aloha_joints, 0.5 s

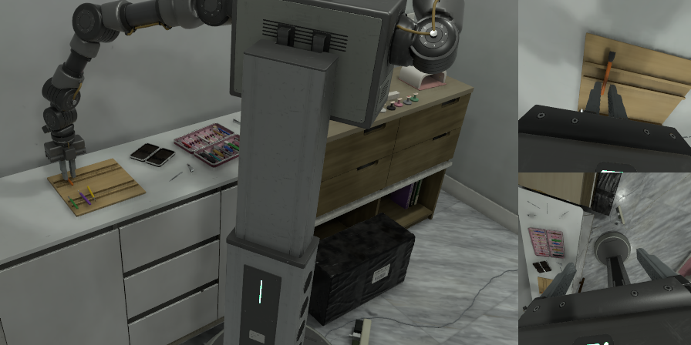R joints 140 -10 -132 102 -31 38 -156, 457 14 1272, 0 0 -100, 0 -100 0, 110. L joints -12 77 -99 63 22 13 -21, -32 730 815, 0 0 -100, 88 -48 0, 14. Torso joints 926. Base. Camera -1187 -377 1828, 78 31 -54, 41 -91 6
[-0.216, 1.351, -1.725, 1.091, 0.376, 0.235, -0.375, 0.13, 2.435, -0.167, -2.298, 1.785, -0.537, 0.671, -2.722, 1.00, 0.926, 0.000, 0.000, 0.000]

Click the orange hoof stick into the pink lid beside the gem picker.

[-0.168, 1.305, -1.798, 1.026, 0.398, 0.243, -0.338, 0.13, 2.436, -0.166, -2.297, 1.786, -0.538, 0.671, -2.722, 1.00, 0.925, 0.000, 0.000, 0.000]
